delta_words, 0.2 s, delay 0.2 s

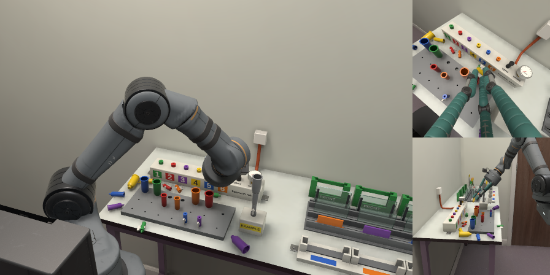R 36 697 957, -11 72 69, 49 -56 67, 15. Base. Camera 1641, 1 50 87, 100 -2 0

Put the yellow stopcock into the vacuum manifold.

R left 14 up 3 away 45 tipaway 4 ccw 39 tipright 29 close 15
